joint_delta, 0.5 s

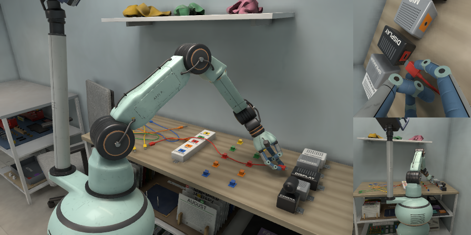R joints 25 41 92 -64 38 -63, 464 -398 48, -1 -67 -75, -3 75 -67, 24, tips 0 28 103, 16 4 148, -15 3 147. Torso joints 228. Base. Camera -478 -604 622, 73 57 -37, 60 -80 -3

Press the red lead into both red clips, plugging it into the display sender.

R499518494482499515485t500500500i483496492m517497492 B500500500
